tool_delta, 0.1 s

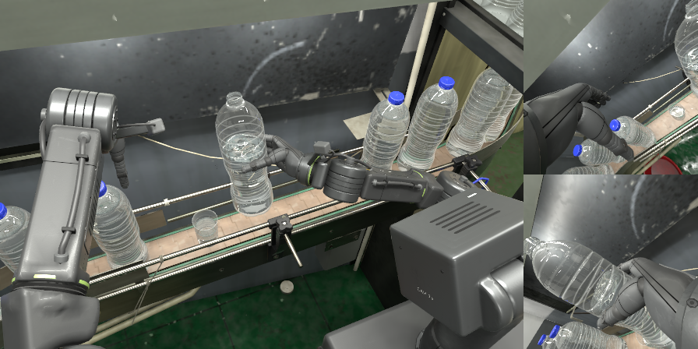R -32 643 585, -99 0 -13, -13 18 98, 74, tips 3 1 104, 18 88 104, 3 87 104, -11 88 102, -24 89 85. L -228 530 468, 0 100 0, 37 0 -93, 81, tips 13 10 103, 18 -89 104, 3 -90 105, -11 -90 102, -24 -88 86. Camera 1842, 0 77 64, 100 0 0

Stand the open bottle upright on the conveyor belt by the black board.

R501515487495502490485t510538498i499478504m501483500r501494501l500500500 L500501500500500500500
